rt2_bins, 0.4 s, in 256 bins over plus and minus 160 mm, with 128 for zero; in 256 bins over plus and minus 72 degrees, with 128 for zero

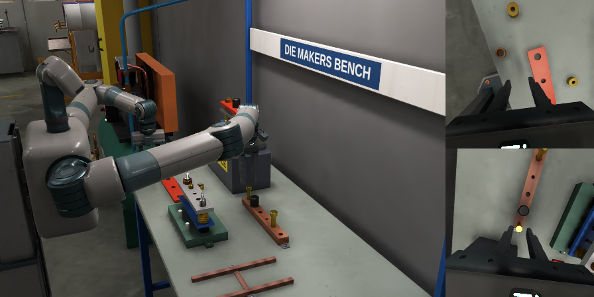R 689 69 111, -1 0 -100, -99 -14 1, 37. L 378 359 87, 0 -1 -100, 99 -12 0, 49. Base. Camera 90 -1334 832, 31 88 -36, 94 -34 -2

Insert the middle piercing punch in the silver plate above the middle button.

0 128 128 128 128 128 128 182 103 178 108 128 128 129 157 128 128 128
